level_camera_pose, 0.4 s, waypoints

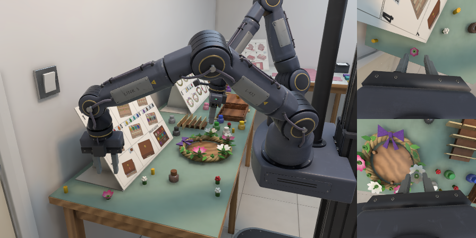R 137 443 1133, -14 99 1, 8 0 100, 30. L -213 446 737, 1 99 14, 100 -1 -3, 39. Base. Camera 549, 0 36 93, 100 1 0
R534611533486599501508500600030 L447612434501599514600499497039 B500500500

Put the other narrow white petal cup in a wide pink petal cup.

R534611533486599501508500600028 L445612433501599514600500495039
